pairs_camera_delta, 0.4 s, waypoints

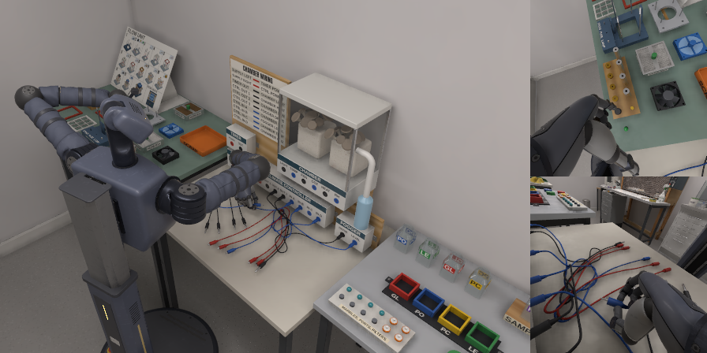R -39 129 1953, 43 76 49, -18 60 -78, 0, tips 18 35 106, 19 57 108, 6 44 62, -10 41 56, -22 41 51. L -550 -159 1967, 51 74 44, 75 -13 -65, 72, tips 15 12 123, 16 -106 124, 6 -44 74, -10 -40 66, -21 -39 60. Base. Camera 2133, 1 -79 -61

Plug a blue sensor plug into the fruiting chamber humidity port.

R: position x=+15 y=-14 z=-22 rotation rx=-0.1 ry=-0.5 rz=-0.4 grip=-1 thumb thumb_x=+1 thumb_y=+13 thumb_z=-7 index index_x=+3 index_y=-14 index_z=-8 middle middle_x=+0 middle_y=+0 middle_z=-1 ring ring_x=-1 ring_y=+2 ring_z=+0 little little_x=+0 little_y=+0 little_z=-1 | L: position x=+0 y=+0 z=+0 grip=-1 thumb thumb_x=+0 thumb_y=+0 thumb_z=+0 index index_x=+0 index_y=+0 index_z=+0 middle middle_x=+0 middle_y=+0 middle_z=+0 ring ring_x=+0 ring_y=+0 ring_z=-1 little little_x=-1 little_y=+0 little_z=+1 | base forward=+0 left=+0 turn_left=+0.0
